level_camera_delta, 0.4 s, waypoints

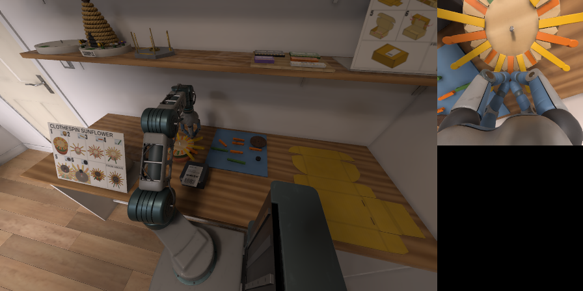R -162 565 684, -1 100 0, -11 0 99, 5, tips 0 -13 159, 14 0 159, 0 11 158, -11 0 157. Base. Head -78 44. Camera 675, 0 69 72, 100 0 0

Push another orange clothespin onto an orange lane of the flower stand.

R501494500500500500504t500495499i503500498m500506499r494500500 B500500500 E500500
